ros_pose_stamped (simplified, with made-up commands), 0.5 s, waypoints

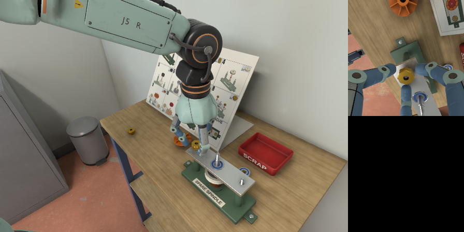R 442 -129 117, -1 1 -100, 58 -82 -1, 36, tips 0 -26 146, 22 13 146, -23 14 146. Base. Camera 183 -404 486, 47 65 -59, 77 -63 -9
pose: {position: {x: 0.4416, y: -0.1294, z: 0.1172}, orientation: {x: -0.953, y: -0.302, z: 0.004, w: 0.006}}
gripper: {position: 0.0362}
thumb: {thumb_x: 0.0000, thumb_y: -0.0262, thumb_z: 0.1462}
index: {index_x: 0.0224, index_y: 0.0126, index_z: 0.1461}
middle: {middle_x: -0.0226, middle_y: 0.0135, middle_z: 0.1461}
base: {forward: 0.0000, left: 0.0000, turn_left: 0.000}

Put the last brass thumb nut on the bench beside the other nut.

pose: {position: {x: 0.4414, y: -0.1289, z: 0.1170}, orientation: {x: -0.904, y: -0.428, z: 0.004, w: 0.003}}
gripper: {position: 0.0086}
thumb: {thumb_x: 0.0000, thumb_y: -0.0169, thumb_z: 0.1463}
index: {index_x: 0.0156, index_y: 0.0091, index_z: 0.1462}
middle: {middle_x: -0.0158, middle_y: 0.0085, middle_z: 0.1463}
base: {forward: 0.0004, left: 0.0006, turn_left: 0.000}
